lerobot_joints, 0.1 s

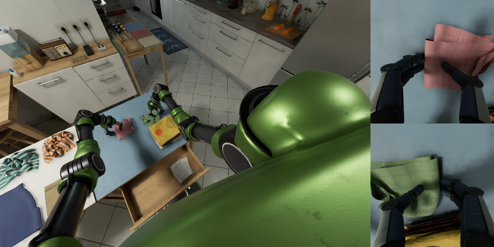R joints 4 34 58 40 -89 96, 680 -190 837, 0 0 -100, -15 -99 0, 33, tips 0 -26 145, 12 25 146, -12 25 146. L joints -3 47 36 41 -81 89, 720 119 838, 0 -1 -100, 4 -100 1, 36, tips 0 27 145, 12 -26 147, -12 -26 147. Torso joints 628. Base. Camera 91 -40 1620, 43 -31 -85, -58 -82 0
{"right_j1.pos": 3.8, "right_j2.pos": 34.5, "right_j3.pos": 58.4, "right_j4.pos": 39.8, "right_j5.pos": -88.9, "right_j6.pos": 95.6, "right_grip.pos": 27, "right_thumb_x.pos": 0.0, "right_thumb_y.pos": -25.7, "right_thumb_z.pos": 144.8, "right_index_x.pos": 11.5, "right_index_y.pos": 24.9, "right_index_z.pos": 146.2, "right_middle_x.pos": -11.5, "right_middle_y.pos": 24.9, "right_middle_z.pos": 146.3, "left_j1.pos": -2.7, "left_j2.pos": 47.0, "left_j3.pos": 35.9, "left_j4.pos": 40.7, "left_j5.pos": -81.2, "left_j6.pos": 89.2, "left_grip.pos": 28, "left_thumb_x.pos": 0.0, "left_thumb_y.pos": 26.7, "left_thumb_z.pos": 145.1, "left_index_x.pos": 11.5, "left_index_y.pos": -25.9, "left_index_z.pos": 146.6, "left_middle_x.pos": -11.5, "left_middle_y.pos": -26.1, "left_middle_z.pos": 146.7, "t1.pos": 628.4, "forward.pos": 0.0, "left.pos": 0.0, "turn_left.pos": 0.0}

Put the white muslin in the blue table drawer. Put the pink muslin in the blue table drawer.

{"right_j1.pos": 3.5, "right_j2.pos": 34.7, "right_j3.pos": 57.6, "right_j4.pos": 39.6, "right_j5.pos": -88.3, "right_j6.pos": 95.5, "right_grip.pos": 23, "right_thumb_x.pos": 0.0, "right_thumb_y.pos": -23.4, "right_thumb_z.pos": 144.9, "right_index_x.pos": 11.5, "right_index_y.pos": 22.9, "right_index_z.pos": 146.2, "right_middle_x.pos": -11.5, "right_middle_y.pos": 22.9, "right_middle_z.pos": 146.3, "left_j1.pos": -2.9, "left_j2.pos": 47.4, "left_j3.pos": 34.7, "left_j4.pos": 40.7, "left_j5.pos": -80.5, "left_j6.pos": 89.0, "left_grip.pos": 24, "left_thumb_x.pos": 0.0, "left_thumb_y.pos": 24.6, "left_thumb_z.pos": 145.0, "left_index_x.pos": 11.5, "left_index_y.pos": -22.9, "left_index_z.pos": 146.1, "left_middle_x.pos": -11.5, "left_middle_y.pos": -22.9, "left_middle_z.pos": 146.2, "t1.pos": 628.1, "forward.pos": 0.0, "left.pos": 0.1, "turn_left.pos": 0.0}
